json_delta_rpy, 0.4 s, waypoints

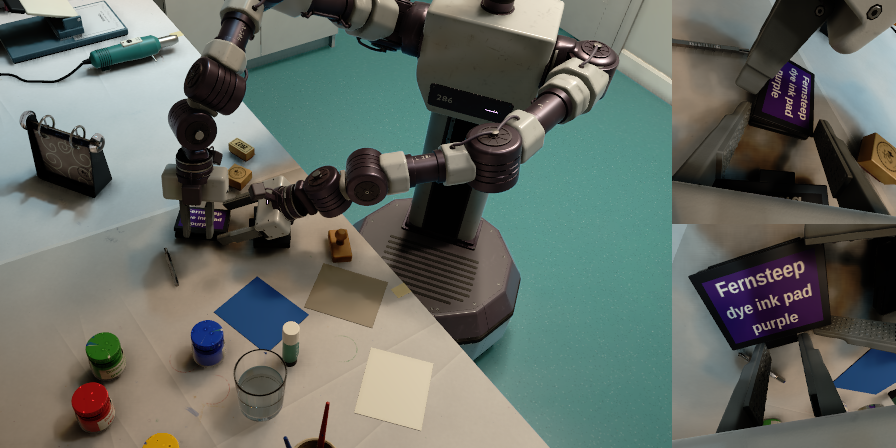R 628 -398 788, 23 9 -97, -30 95 2, 31. L 571 -371 781, 18 -83 -53, -94 -30 15, 70. Camera 1373 65 1755, -66 -18 -73, -33 94 7

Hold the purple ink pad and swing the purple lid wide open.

{"right": {"position": {"x": -22.0, "y": -6.5, "z": 38.8}, "rotation": {"roll": -0.6, "pitch": 2.2, "yaw": -0.2}, "grip": 0.20}, "left": {"position": {"x": 0.9, "y": 0.3, "z": -5.0}, "rotation": {"roll": 1.5, "pitch": -0.6, "yaw": 0.5}, "grip": 0.58}}
